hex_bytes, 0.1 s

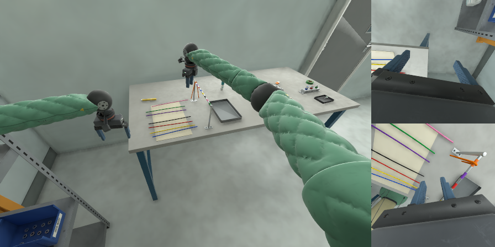R 28 481 912, -1 100 6, 51 -4 86, 36. L -337 546 503, 0 100 0, -99 0 -12, 110. Head -7 42. Camera 702, 0 67 74, 100 0 0

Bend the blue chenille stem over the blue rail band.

7F770787580E803732BCC8008028008008007FF000800800
